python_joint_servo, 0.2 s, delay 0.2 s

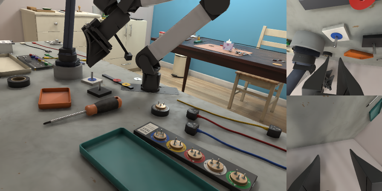R joints -27 -41 143 44 44 -10, 268 -273 123, 68 47 -57, -17 85 49, 75. L joints 110 -45 151 36 120 34, 52 92 71, 29 -66 -69, 91 41 0, 25. Camera 770 247 275, -92 4 -39, 0 100 9
right.servo_j([-0.468, -0.723, 2.503, 0.760, 0.766, -0.167])
right.gripper.move(0.075)
left.servo_j([1.927, -0.777, 2.643, 0.631, 2.101, 0.595])
left.gripper.move(0.025)

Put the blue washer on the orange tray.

left.servo_j([1.958, -0.777, 2.664, 0.628, 2.121, 0.628])
left.gripper.move(0.039)
